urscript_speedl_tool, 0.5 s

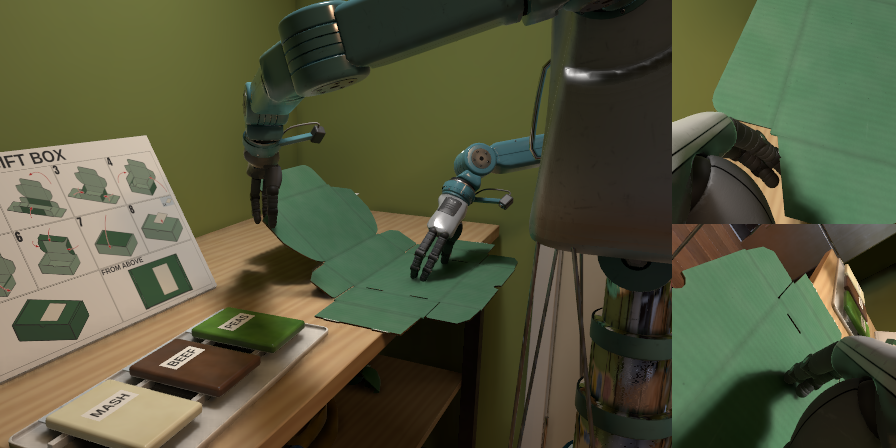R 188 367 1135, -23 97 11, -51 -2 -86, 96, tips 16 -14 122, 22 107 124, 3 106 126. L -123 259 1082, 4 99 -12, 31 -12 -94, 62, tips 15 -8 124, 21 -85 125, 4 -86 125. Base. Camera 1181, 0 24 97, 100 0 0

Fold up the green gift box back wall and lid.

speedl(in_tool([0.000, 0.000, 0.000, 0.00, 0.00, 0.00]), a=5) # right
rq_move(17) # right
set_thumb([-0.001, 0.003, 0.000]) # right
set_index([-0.003, -0.004, 0.001]) # right
set_middle([0.005, 0.001, -0.002]) # right
speedl(in_tool([0.078, 0.121, -0.095, 0.18, -0.01, 0.58]), a=5) # left
rq_move(90) # left
set_thumb([0.000, 0.000, 0.000]) # left
set_index([0.001, -0.001, -0.002]) # left
set_middle([0.000, 0.000, 0.000]) # left
set_base([0.000, 0.000, 0.000])
